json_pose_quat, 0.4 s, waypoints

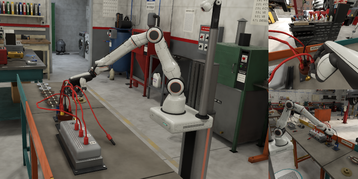R 682 -247 1072, 35 43 -84, 83 -56 6, 2, tips 25 49 155, 26 81 157, 9 64 89, -14 61 79, -31 59 72. Base. Camera 1099 1468 1622, -43 -86 -26, -90 43 6
{"arm": {"position": [0.682, -0.247, 1.072], "rotation": [0.109, -0.842, -0.456, -0.265], "gripper": 0.002, "thumb": [0.025, 0.049, 0.155], "index": [0.026, 0.081, 0.157], "middle": [0.009, 0.064, 0.089], "ring": [-0.014, 0.061, 0.079], "little": [-0.031, 0.059, 0.072]}, "base": [0.000, 0.000, 0.000]}

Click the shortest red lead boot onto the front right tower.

{"arm": {"position": [0.715, -0.240, 1.037], "rotation": [0.155, -0.833, -0.446, -0.287], "gripper": 0.000, "thumb": [0.027, 0.064, 0.148], "index": [0.028, 0.067, 0.149], "middle": [0.009, 0.063, 0.089]}}
